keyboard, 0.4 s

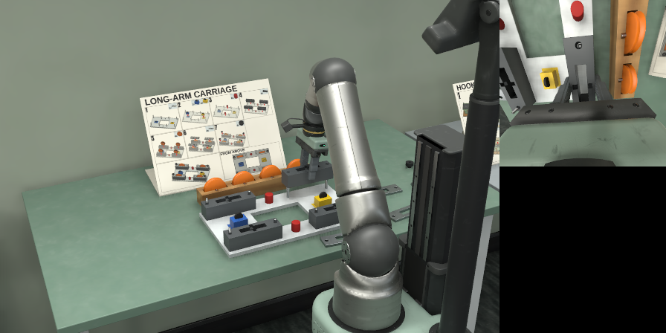R 146 876 1704, -13 99 -5, -40 0 92, 42. Base. Camera 959, -1 45 89, 100 3 0

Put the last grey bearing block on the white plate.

> f3 x10
